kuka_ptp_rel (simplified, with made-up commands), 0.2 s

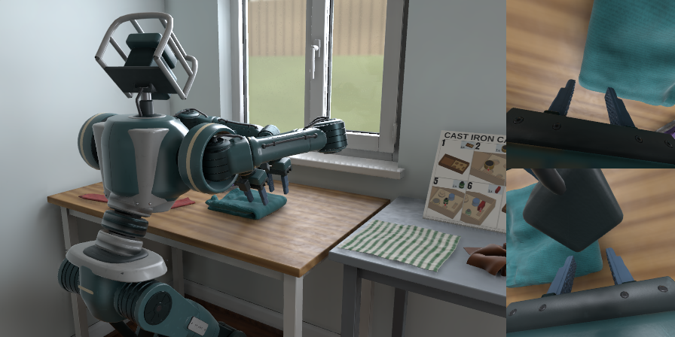R joints 102 42 -108 142 -120 82 103, 363 -131 829, 47 0 -88, 1 -100 0, 49. L joints 95 -9 -99 68 83 -79 -101, 503 -123 829, 27 -1 -96, -2 100 -2, 49. Torso joints 261. Base. Camera -806 -968 1291, 78 57 -24, 59 -81 -1

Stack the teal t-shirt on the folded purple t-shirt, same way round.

R: PTP_REL {A1 -0.02, A2 -0.05, A3 -0.01, A4 -0.03, A5 -0.03, A6 0.01, A7 0.02}
L: PTP_REL {A1 -0.26, A2 -0.94, A3 -0.01, A4 -1.15, A5 -0.08, A6 0.04, A7 -1.00}
